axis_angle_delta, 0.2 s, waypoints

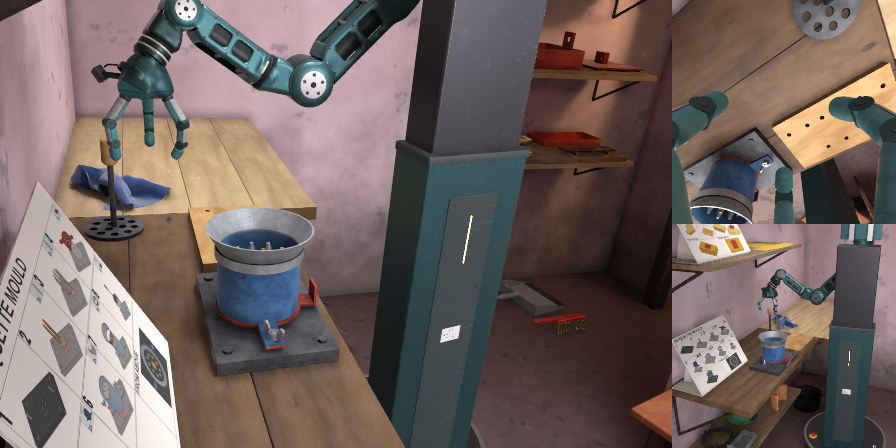R 102 531 218, -1 -1 -100, 31 -95 0, 95, tips 0 -62 153, 46 26 152, -45 26 153. Base. Camera -979 740 539, 80 -45 -39, -46 -89 8

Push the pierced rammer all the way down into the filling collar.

position: 5.1 1.7 0.3; rotation: 0.03 -0.09 -1.00 5.8; gripper: 7.6; thumb: 0.0 0.9 0.0; index: -1.0 -0.6 0.0; middle: 1.0 -0.6 0.0
base: 0.0 0.0 0.0
